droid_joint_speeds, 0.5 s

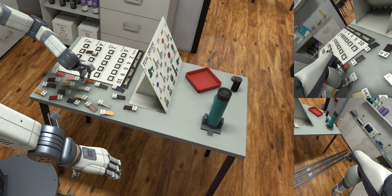R joints -4 141 -35 125 -28 1 158, 418 -451 1087, 0 0 -100, 100 0 0, 96, tips 15 -12 123, 21 106 124, 4 106 125, -13 107 122, -28 104 102. L joints 38 33 -67 114 14 -115 114, 457 180 871, 1 0 -100, -58 -82 0, 20, tips 15 -23 124, 15 -71 126, 6 -43 74, -10 -40 66, -21 -39 60. Torso joints 770. Base. Camera 388 -856 1827, 25 64 -72, 96 -27 9

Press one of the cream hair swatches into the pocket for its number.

[0.00, 0.00, 0.00, 0.00, 0.00, 0.00, 0.00, 0.00, 0.000, 0.000, 0.000, 0.000, 0.000, 0.000, 0.000, 0.000, 0.000, 0.000, 0.000, 0.000, 0.000, 0.000, 0.000, 0.06, -0.05, -0.14, -0.05, 0.04, 0.01, 0.10, 0.79, 0.000, 0.000, 0.000, 0.000, 0.000, 0.000, 0.000, 0.000, 0.000, 0.000, 0.000, 0.000, 0.000, 0.000, 0.000, -0.001, 0.000, 0.000, 0.000]
